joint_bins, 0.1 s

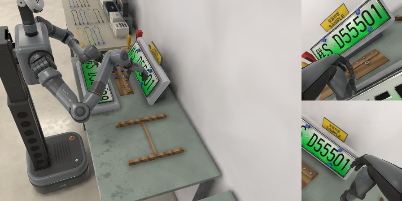R joints 26 56 -11 126 50 -90 44, 560 -250 266, 1 9 -100, 100 1 1, 80, tips 17 -2 124, 28 95 125, 6 95 125, -17 95 121. L joints 34 42 -64 127 10 -91 81, 480 42 98, 4 -1 -100, -100 -5 -4, 4, tips 17 -31 108, 25 -59 109, 6 -44 65, -13 -41 59. Torso joints 720. Base. Camera 129 -1348 1209, 33 65 -69, 92 -37 9

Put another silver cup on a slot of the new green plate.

128 128 128 128 128 128 128 212 128 128 128 128 128 128 128 128 128 128 128 128 132 117 121 124 125 124 129 0 128 128 128 128 128 128 128 128 128 128 128 128 129 128 128 128
